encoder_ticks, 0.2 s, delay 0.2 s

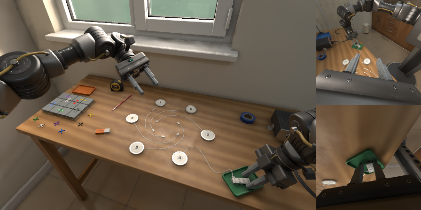R joints 112 49 -130 70 -72 49 3, 529 -439 20, -15 45 -88, -96 -30 1, 28. L joints 106 -3 -110 30 -30 92 -131, 615 -66 250, -48 -77 -42, -77 60 -21, 49. Torso joints 583. Camera 184 -261 555, 73 27 -63, 33 -94 -2
3319,2609,574,2849,1224,2609,2078,28,3253,2014,793,2393,1705,3100,559,49,583

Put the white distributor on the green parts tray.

3351,2602,565,2843,1193,2627,2065,31,3254,2015,793,2394,1704,3099,558,49,583
